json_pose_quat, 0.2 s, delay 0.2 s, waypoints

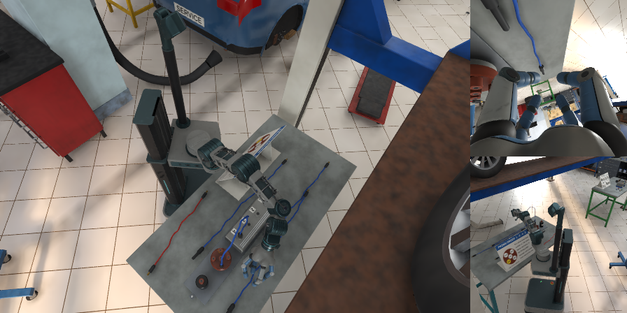R 391 -670 141, -26 -66 -71, 5 -74 67, 49, tips 0 -34 157, 34 0 157, 0 34 158, -33 0 157. Base. Camera 264 -809 1363, 1 52 -86, 100 6 4
{"arm": {"position": [0.391, -0.670, 0.141], "rotation": [0.359, 0.924, -0.025, -0.130], "gripper": 0.049, "thumb": [0.000, -0.034, 0.157], "index": [0.034, 0.000, 0.157], "middle": [0.000, 0.034, 0.158], "ring": [-0.033, 0.000, 0.157]}, "base": [0.000, 0.000, 0.000]}

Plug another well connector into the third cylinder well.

{"arm": {"position": [0.401, -0.599, 0.079], "rotation": [0.303, 0.922, 0.062, -0.234], "gripper": 0.050, "thumb": [0.000, -0.035, 0.157], "index": [0.035, 0.000, 0.158], "middle": [0.000, 0.035, 0.157]}, "base": [0.001, 0.000, 0.000]}
